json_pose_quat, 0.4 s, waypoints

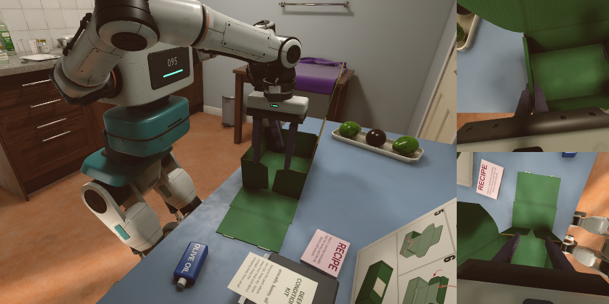R 488 -102 101, 0 0 -100, -100 2 0, 68. L 463 128 41, 34 0 -94, -1 -100 0, 8. Base. Camera 610 -674 438, -34 81 -48, 92 39 1
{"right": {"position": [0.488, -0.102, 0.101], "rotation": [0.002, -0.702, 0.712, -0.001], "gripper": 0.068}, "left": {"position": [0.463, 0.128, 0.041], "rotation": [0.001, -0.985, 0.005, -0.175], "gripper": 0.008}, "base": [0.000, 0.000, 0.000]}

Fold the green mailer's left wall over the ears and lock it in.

{"right": {"position": [0.489, -0.103, 0.090], "rotation": [0.003, -0.702, 0.712, -0.004], "gripper": 0.067}, "left": {"position": [0.463, 0.127, 0.040], "rotation": [0.001, -0.985, 0.007, -0.175], "gripper": 0.014}}
